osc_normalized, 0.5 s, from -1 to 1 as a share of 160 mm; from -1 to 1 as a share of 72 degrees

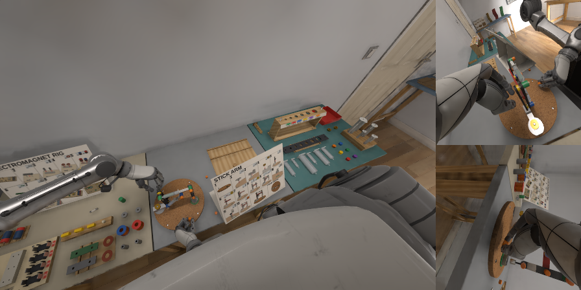R 319 41 37, 69 -43 -58, 53 85 1, 2, tips 16 37 134, 17 63 135, 7 49 68, -11 47 60. L 467 131 214, -21 1 -98, 6 100 0, 11, tips 16 -37 134, 25 -64 136, 7 -64 135, -11 -65 131. Base. Head -24 52. Camera 123 -29 857, 56 -25 -79, -41 -91 0

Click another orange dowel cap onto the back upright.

[-0.008, 0.009, -0.012, -0.087, -0.145, 0.031, 1.00, 0.000, 0.005, 0.002, 0.005, -0.010, 0.000, 0.000, 0.000, 0.000, 0.000, 0.000, 0.000, 0.000, 0.000, 0.000, 0.000, 0.000, 0.000, 0.79, 0.000, 0.000, 0.000, 0.000, 0.000, 0.000, 0.000, 0.000, 0.000, 0.000, 0.000, 0.000, 0.000, 0.000, 0.000, 0.000, 0.000]
